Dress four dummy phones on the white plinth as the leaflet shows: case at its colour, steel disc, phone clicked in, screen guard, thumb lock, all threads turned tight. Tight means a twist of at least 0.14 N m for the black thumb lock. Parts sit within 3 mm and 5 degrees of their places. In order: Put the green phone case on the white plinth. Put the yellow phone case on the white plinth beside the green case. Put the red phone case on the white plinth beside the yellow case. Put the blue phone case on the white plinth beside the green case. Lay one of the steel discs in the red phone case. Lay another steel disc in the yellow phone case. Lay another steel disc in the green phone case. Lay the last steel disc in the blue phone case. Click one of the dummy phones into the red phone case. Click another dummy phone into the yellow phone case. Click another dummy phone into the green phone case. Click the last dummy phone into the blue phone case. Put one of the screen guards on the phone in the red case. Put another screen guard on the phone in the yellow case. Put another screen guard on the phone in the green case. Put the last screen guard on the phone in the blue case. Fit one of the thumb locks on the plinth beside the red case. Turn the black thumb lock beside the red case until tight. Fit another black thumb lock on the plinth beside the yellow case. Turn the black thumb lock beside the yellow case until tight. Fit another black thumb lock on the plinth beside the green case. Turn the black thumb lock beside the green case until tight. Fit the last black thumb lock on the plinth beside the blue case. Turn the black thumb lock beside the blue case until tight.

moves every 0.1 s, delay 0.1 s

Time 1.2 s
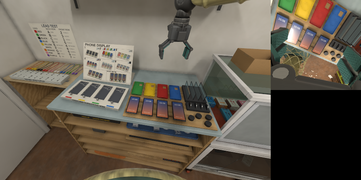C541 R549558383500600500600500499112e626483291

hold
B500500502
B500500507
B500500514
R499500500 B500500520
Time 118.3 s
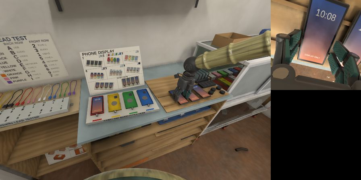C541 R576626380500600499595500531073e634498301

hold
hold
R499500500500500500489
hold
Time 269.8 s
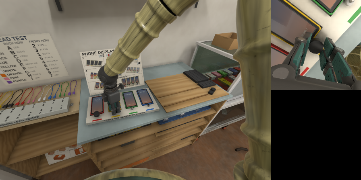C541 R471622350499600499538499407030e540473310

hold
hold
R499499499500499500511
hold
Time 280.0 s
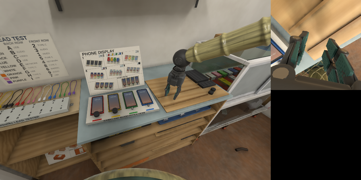C541 R563613376499600500582500443043e631492298

R555500516e528516485
R555500516500498499500e527516485
R555499516e525516486
R555499516501498499500e523516487
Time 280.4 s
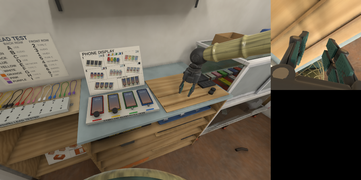C541 R587613382499600499584500445043e643500291

R555499516501498499500e521516488
R555499516500498499500e519516490
R555499516500498499500e516516492
R555499517500498499500e515516493
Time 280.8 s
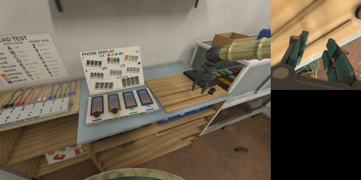C541 R611613389499600499586501448043e653508286

R554501516500498499500e513516496
R549508514e511516499
R542515512501499499500e509516502
R529517509e505512504
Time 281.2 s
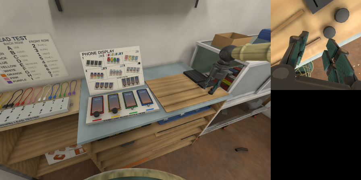C541 R632617395499600499587500450043e658515285

R517513506501499499500e502508504
R507507503e501504503
Re500501501
hold
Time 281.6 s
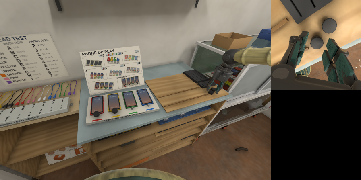C541 R637621396500600500587500451043e659518286

hold
hold
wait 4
R498499500
hold
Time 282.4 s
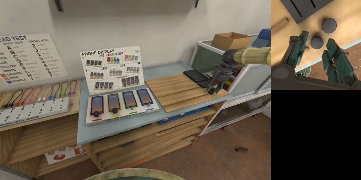C541 R637620396500600500587500451043e659517286

hold
hold
R501505499
R502511499
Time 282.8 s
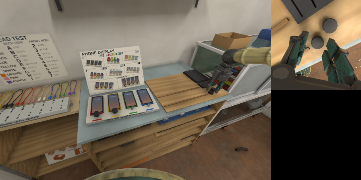C541 R637621396500600500587500451043e659517287

R502513499
R501511499
R499506499
hold
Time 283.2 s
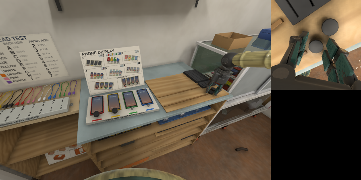C541 R637626396500600500587500451043e659519288

hold
hold
R500499500500500500482
hold
hold
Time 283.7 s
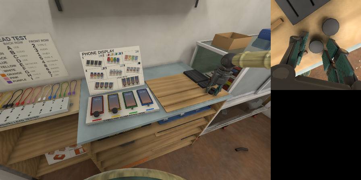C541 R637626396500600500587500451038e659519288

hold
hold
hold
R496490499
R491479497500498500500e500493494
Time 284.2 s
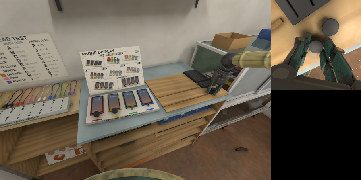C541 R637624396500600500587500451030e658518287

R477471493500493499500e498489492
R463471489500489499500e495485493
R452479487499486500500e492485497
R447489486499485501500e492488502
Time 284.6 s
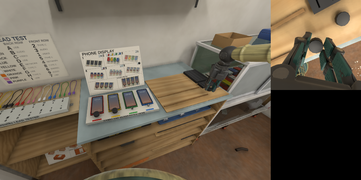C541 R623613392501600500593500464030e657512284

R445497485499484500500e491490506
R445499485500484500500e490491508
R444500484500484501500e488491509
R444500484500484501500e486491511
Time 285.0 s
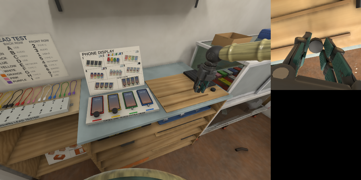C541 R599613385501600500599499487030e652508287

R445500484500484501500e485491513
R444500485499484501500e483491516
R444500485499484501500e482491517
R444500484500483500500e480491518
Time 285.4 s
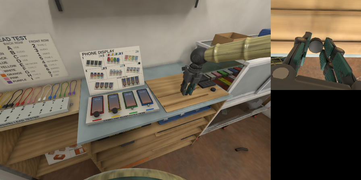C541 R576613379501600500599499511030e644503294

R445500484500483500500e478491519
R445500485500484501500e476491520
R445500485500484501500e474492521
R444500485500484501500e472493522
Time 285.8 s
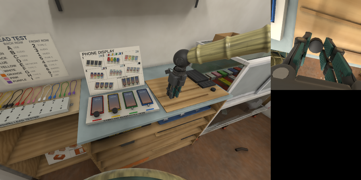C541 R552613372501600500594499535030e633499303

R444500484500484501500e470493522
R444500484499484501500e468494523
R444500485499484501500e467495523
R444500485500484501500e465496523
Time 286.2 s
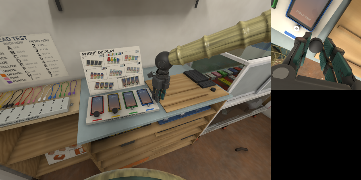C541 R529613365501600500583499556030e619495312

R445500485500484501500e464496522
R445500485500484501500e462497522
R448502486500485501500e463500521
R454504488500486501500e466502519
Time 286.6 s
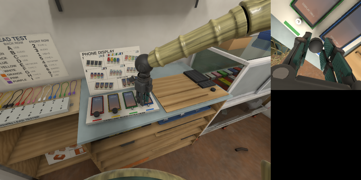C541 R506613358501600500567499574030e602494322

R466506491500490501500e474503514
R478506494500494501500e483504510
R490503497500497501500
hold
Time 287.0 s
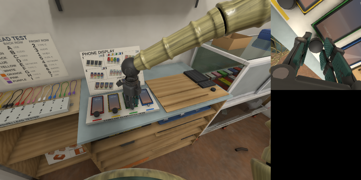C541 R495615356500600500559500581030e594494326

hold
R499500500
hold
hold
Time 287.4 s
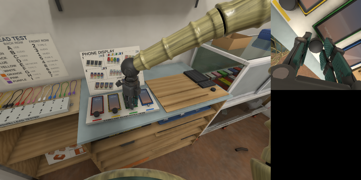C541 R495615356500600500559500581030e594495326

hold
hold
R500500500
hold
R501500500
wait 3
R500503500499500500500
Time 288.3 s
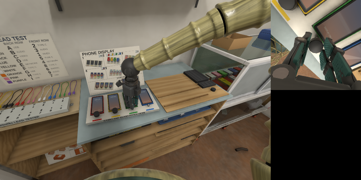C541 R495615356500600500559500581030e595495326

R500506501
R500507501
R500506500
R500505500
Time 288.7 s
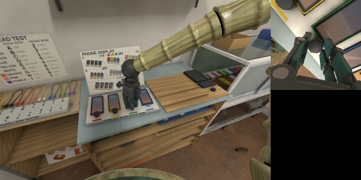C541 R496618356500600499559501581030e594496327

R500505500
R500505500
R499504499
R499502499
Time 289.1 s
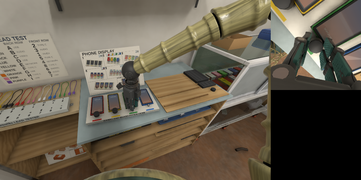C541 R496620356500600500559501581030e593496328

hold
hold
R499501499499522500500e492492496
R499501499499544500500e482481490
R499501499500553499500e475475486
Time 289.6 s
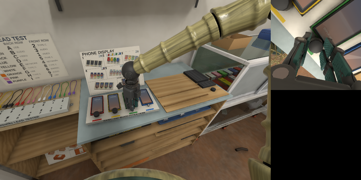C541 R495620356500600499575501566030e589492326

R499501499500554499500
R499501499500554500500e469473483
R499501499500553500500
R499501499500553499500e464475481
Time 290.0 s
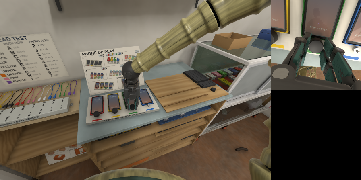C541 R496620356499600499600501493030e577481319

R499501499500554499500
R499501499500554499500e459478478
R498500499500553499500
R498500499500553499500e457482478
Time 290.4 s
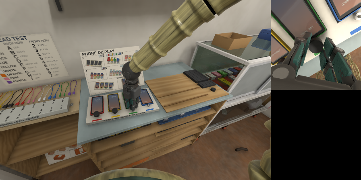C541 R496620356499600499565500424030e561472310

R498500499500549499500
R498500499500531499500
R498500499500512500500
hold
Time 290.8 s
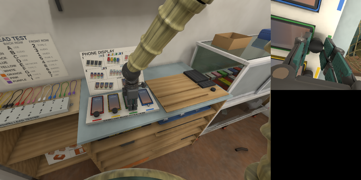C541 R496620356500600499514499401030e549468304

hold
R500500500500500500500
hold
hold
